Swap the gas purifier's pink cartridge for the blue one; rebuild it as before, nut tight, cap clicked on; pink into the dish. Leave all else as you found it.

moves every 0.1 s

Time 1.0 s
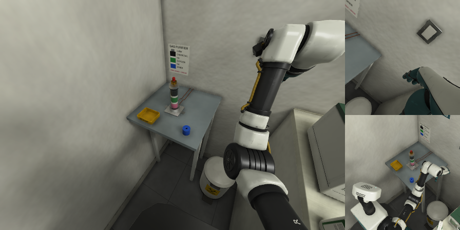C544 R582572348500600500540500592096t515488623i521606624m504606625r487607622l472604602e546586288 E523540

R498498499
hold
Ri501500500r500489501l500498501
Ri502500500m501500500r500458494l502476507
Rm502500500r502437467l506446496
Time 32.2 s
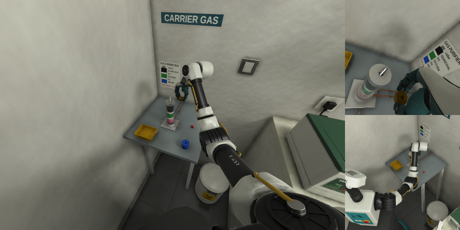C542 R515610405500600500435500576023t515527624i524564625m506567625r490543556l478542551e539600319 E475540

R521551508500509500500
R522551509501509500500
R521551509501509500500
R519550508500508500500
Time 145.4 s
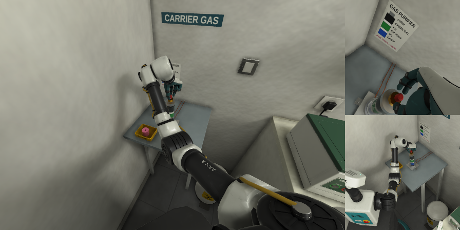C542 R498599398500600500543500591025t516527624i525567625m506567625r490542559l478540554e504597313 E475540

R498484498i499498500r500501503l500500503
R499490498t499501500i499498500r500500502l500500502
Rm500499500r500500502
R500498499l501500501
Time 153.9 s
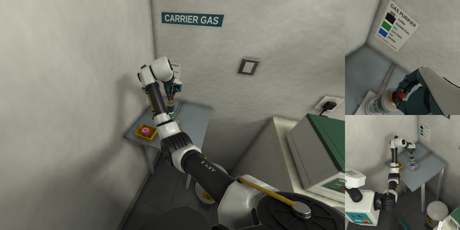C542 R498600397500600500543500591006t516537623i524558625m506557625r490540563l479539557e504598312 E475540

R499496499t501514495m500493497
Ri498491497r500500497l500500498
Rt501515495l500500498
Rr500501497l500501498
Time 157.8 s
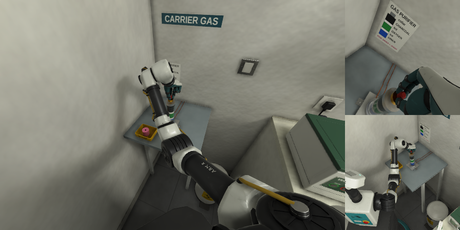C542 R498601398500600502542498591004t516537623i523558625m505556624r489543556l478542551e504599313 E475540

R499499499t500498500i500502500m500502500
R499499498t500497500i499504500m500504500
Rt500495500i500507500m500507501r500499502l500499501
R500497497t500494500i500508500m501508501r501497503l501498505
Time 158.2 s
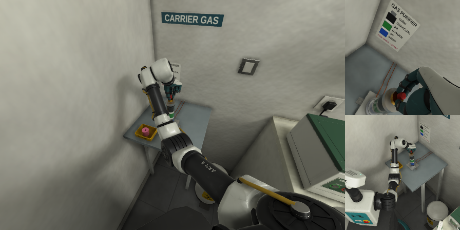C542 R498601397500600500542500591013t515533623i523561625m505560624r490542556l478542551e504599312 E475540

R500492499t500496501i501507501r500498506l500499503
R500485501i500503501r500499504l501499505
R500482501i500499501l501499504
R500484499i500498500r500500502l501499504
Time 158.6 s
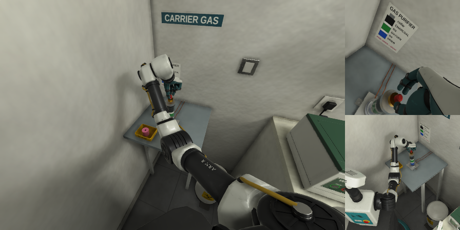C542 R498597398500600500542500591023t515528624i523567626m506566625r490540562l479540557e504596313 E475540

R499490498r500500502l500500502
Rr500500502
Rr500500502l500500501
Rr500500502
hold
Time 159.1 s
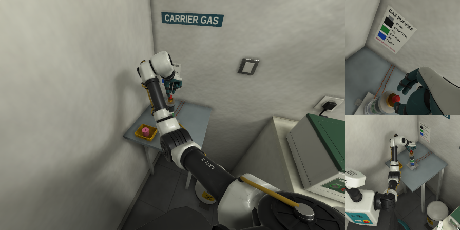C542 R498595398500600500542500591022t515528624i524565625m506566625r490540565l478539560e503595314 E475540

Rt500505500i500495500m500496501
hold
R500499498t500505500i500494500m500495500
Rt500505500i500494500m500494500
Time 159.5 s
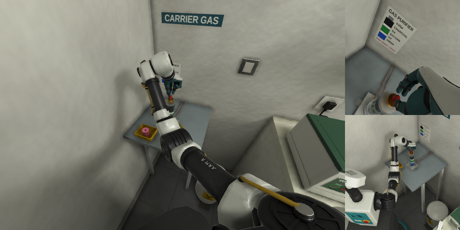C542 R498595398500600500542500591011t515534625i524560626m506561625r490540566l478539560e503595314 E475540

Rt500504500i500494500m500494500
Rt500505500i500494500m500495500
R499500499t500505500i500494500m500494500
R499503499t500505500m500494500
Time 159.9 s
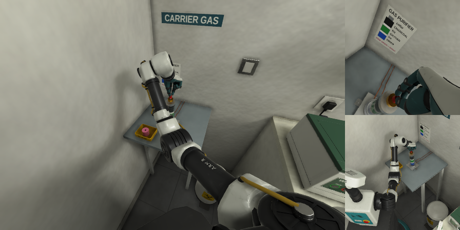C542 R498595398500600500542500591000t515539625i524552626m506554626r490540566l478539560e503595314 E475540

R499505499t500501499i500497499m500499499
R499508498t500507497i499496498m500497498r500501499l501500499
R498511498l501500498
R499513498r500501498
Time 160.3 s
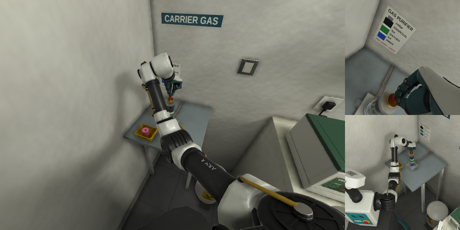C542 R498596399500600502542498591000t515541624i524550625m506553625r490541565l479539558e503596314 E475540

R498514499
R498514499l500500499
hold
hold
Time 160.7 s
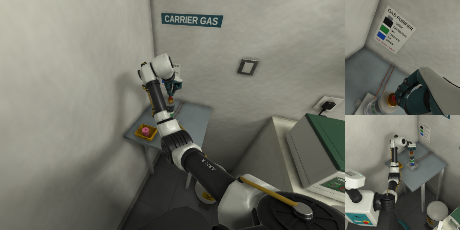C542 R498596399500600502542498591000t515541623i524551625m506552624r490541563l479539557e504596315 E475540

R498516500
R498519500
R498522500
R497525500
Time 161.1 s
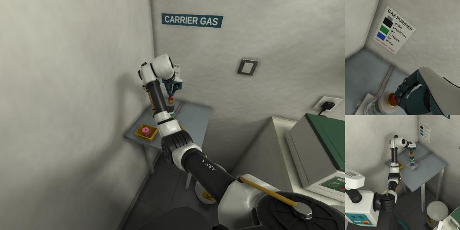C542 R498596399499600503542498591000t515541623i524550625m506552624r490541563l479539557e504597315 E475540

R497526500
hold
hold
R498517501
R498508501
